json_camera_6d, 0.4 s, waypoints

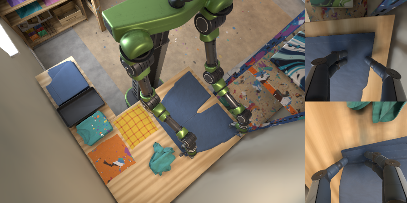R 247 361 1354, -7 29 95, -51 -83 22, 40, tips 0 -29 146, 12 28 147, -12 28 146. L 624 221 1427, -7 29 95, 47 85 -23, 40, tips 0 29 145, 12 -28 147, -12 -28 147. Base. Camera 1399, 7 -30 -95
{"right": {"position": [0.247, 0.361, 1.354], "rotation": [-0.856, 0.474, -0.206, -0.513, -0.830, 0.218], "gripper": 0.040, "thumb": [0.000, -0.029, 0.146], "index": [0.012, 0.028, 0.147], "middle": [-0.012, 0.028, 0.146]}, "left": {"position": [0.624, 0.221, 1.427], "rotation": [0.880, -0.433, 0.196, 0.470, 0.853, -0.225], "gripper": 0.040, "thumb": [0.000, 0.029, 0.145], "index": [0.012, -0.028, 0.147], "middle": [-0.012, -0.028, 0.147]}, "base": [0.000, 0.000, 0.000]}

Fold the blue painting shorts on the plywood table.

{"right": {"position": [0.247, 0.363, 1.358], "rotation": [-0.856, 0.474, -0.206, -0.513, -0.831, 0.218], "gripper": 0.041, "thumb": [0.000, -0.029, 0.145], "index": [0.012, 0.029, 0.146], "middle": [-0.012, 0.028, 0.146]}, "left": {"position": [0.623, 0.222, 1.430], "rotation": [0.880, -0.433, 0.196, 0.470, 0.853, -0.226], "gripper": 0.040, "thumb": [0.000, 0.029, 0.145], "index": [0.012, -0.027, 0.147], "middle": [-0.012, -0.027, 0.147]}, "base": [0.000, 0.000, 0.000]}
